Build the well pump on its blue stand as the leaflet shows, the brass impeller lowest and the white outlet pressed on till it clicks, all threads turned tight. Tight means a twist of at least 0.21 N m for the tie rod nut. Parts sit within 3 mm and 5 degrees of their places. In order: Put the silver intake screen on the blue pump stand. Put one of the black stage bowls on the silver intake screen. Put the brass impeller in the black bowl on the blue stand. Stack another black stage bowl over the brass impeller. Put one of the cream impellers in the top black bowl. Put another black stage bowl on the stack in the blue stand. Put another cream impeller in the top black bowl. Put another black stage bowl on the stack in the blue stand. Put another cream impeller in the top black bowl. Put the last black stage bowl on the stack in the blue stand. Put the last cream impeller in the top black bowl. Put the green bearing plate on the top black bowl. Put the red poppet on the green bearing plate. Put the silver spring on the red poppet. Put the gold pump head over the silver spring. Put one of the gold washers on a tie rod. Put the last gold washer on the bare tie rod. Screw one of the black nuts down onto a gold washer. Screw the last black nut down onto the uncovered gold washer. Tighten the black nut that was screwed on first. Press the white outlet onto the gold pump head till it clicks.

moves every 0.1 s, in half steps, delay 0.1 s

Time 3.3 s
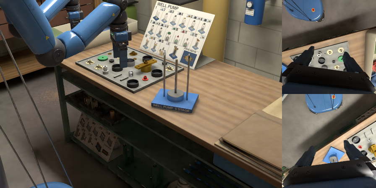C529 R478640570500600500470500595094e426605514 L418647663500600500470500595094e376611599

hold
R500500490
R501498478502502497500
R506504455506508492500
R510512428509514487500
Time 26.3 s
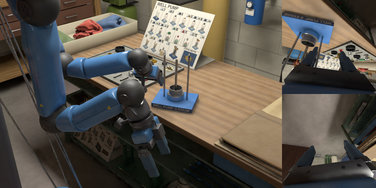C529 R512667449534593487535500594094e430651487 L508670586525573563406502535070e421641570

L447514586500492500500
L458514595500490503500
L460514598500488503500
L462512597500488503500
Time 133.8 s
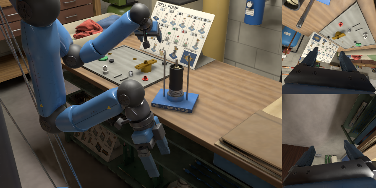C529 R513667449534593488535500594094e430651487 L508634615518569570402505521070e431636577

L444536583499482501500
L442536582499482501500
L442534582499482501500
L442534582499482501500
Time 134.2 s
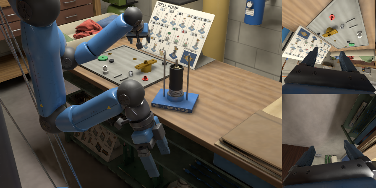C529 R513667449534593487535500594094e430651487 L494643636508570571400505506070e421642586

L441532583499480501500
L441532580497480503500
L441534580497482503500
L442536582499482501500
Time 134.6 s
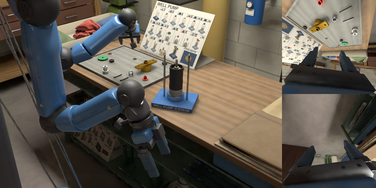C529 R513667449534593487535500594094e430651487 L483649652498572570400503493070e417643590

L442536582499482501500
L443536579499482501500
L444536580499482501500
L444536580499484501500
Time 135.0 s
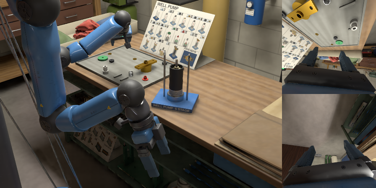C529 R513667449534593488535500594094e430651487 L470658670487573568402502480070e412645596

L444534580499484501500
L443534579497484500500
L441536580497484500500
L444538580499486501500
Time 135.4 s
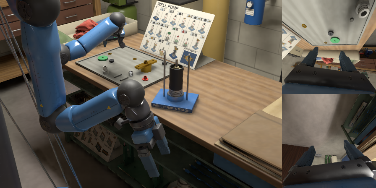C529 R513667449534593488535500594094e430651487 L458666688479574564405501467070e409644602

L447540578499488501500
L450544569500490500500
L456548561500492500500
L469538543
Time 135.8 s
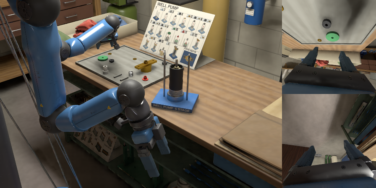C529 R513667449534593487535500594094e430651487 L446675704472574561409500459070e408642609

L482526525
L493512510
hold
hold
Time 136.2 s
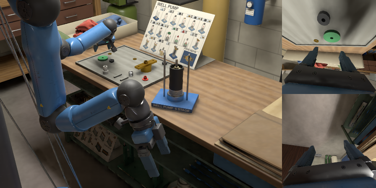C529 R513667449534593487535500594094e430651487 L442680709472574561409500458070e407642612

hold
L501512499
L500526497
L500542497
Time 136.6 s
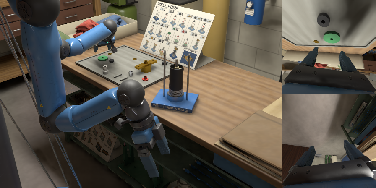C529 R513667449534593487535500594094e430651487 L442682709472574561409500458070e407642612

L499552499
L499544499
L499528499
hold
